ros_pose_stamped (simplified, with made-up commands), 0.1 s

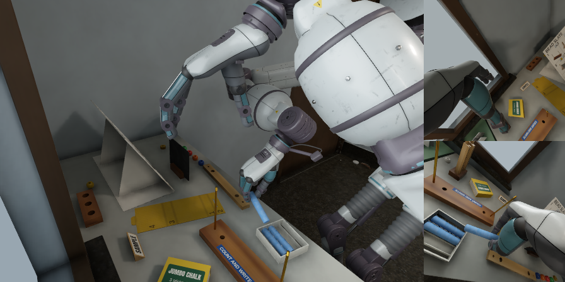R 597 47 882, 3 -15 -99, 98 20 0, 5, tips 22 39 152, 24 74 155, 9 56 79. L 771 205 1210, 0 0 -100, -100 0 0, 119, tips 22 14 152, 30 -130 154, 6 -130 154. Base. Camera 874 630 1400, -21 -86 -46, -97 23 2
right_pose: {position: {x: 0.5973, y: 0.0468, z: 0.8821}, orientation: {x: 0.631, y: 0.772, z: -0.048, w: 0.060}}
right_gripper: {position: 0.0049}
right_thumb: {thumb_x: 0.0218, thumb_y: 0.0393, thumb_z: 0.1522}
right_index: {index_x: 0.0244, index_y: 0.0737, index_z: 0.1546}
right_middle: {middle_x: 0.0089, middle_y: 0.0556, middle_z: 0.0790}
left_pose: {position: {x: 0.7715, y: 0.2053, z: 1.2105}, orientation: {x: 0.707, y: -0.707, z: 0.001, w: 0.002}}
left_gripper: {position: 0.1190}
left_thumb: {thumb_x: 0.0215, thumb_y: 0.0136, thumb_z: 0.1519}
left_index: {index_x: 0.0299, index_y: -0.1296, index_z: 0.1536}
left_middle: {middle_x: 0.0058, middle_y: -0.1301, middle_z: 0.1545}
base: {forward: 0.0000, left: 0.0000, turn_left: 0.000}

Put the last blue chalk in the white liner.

right_pose: {position: {x: 0.5541, y: 0.0853, z: 0.8750}, orientation: {x: 0.628, y: 0.775, z: -0.046, w: 0.052}}
right_gripper: {position: 0.0000}
right_thumb: {thumb_x: 0.0241, thumb_y: 0.0512, thumb_z: 0.1487}
right_index: {index_x: 0.0258, index_y: 0.0624, index_z: 0.1505}
right_middle: {middle_x: 0.0089, middle_y: 0.0548, middle_z: 0.0795}
left_pose: {position: {x: 0.7715, y: 0.2053, z: 1.2104}, orientation: {x: 0.707, y: -0.707, z: 0.001, w: 0.002}}
